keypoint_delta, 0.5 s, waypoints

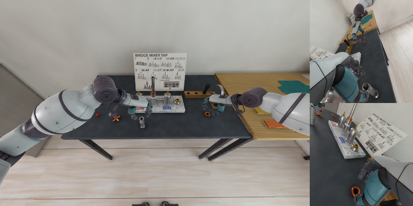R 375 575 419, -2 100 3, -63 -3 77, 46, tips 21 25 153, 34 91 155, 9 91 154. L -78 495 326, 0 100 0, -91 0 -41, 44, tips 22 -26 153, 34 -91 154, 9 -91 155. Base. Head 0 50. Camera 1411, 0 77 64, 100 0 0

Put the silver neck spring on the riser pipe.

R500500500503501497497500504t500500500i500500500m500500500 L499566501500499500500499500t500500500i500499500m500500500 B500500500
